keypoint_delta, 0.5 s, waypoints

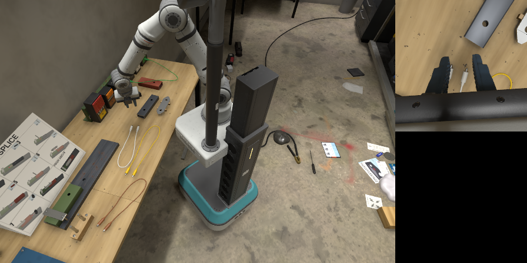R -363 850 885, -6 96 27, 97 -1 25, 30. Base. Camera 985, -1 77 63, 100 2 0

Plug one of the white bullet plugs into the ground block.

R504550390521483559524483527 B500500500
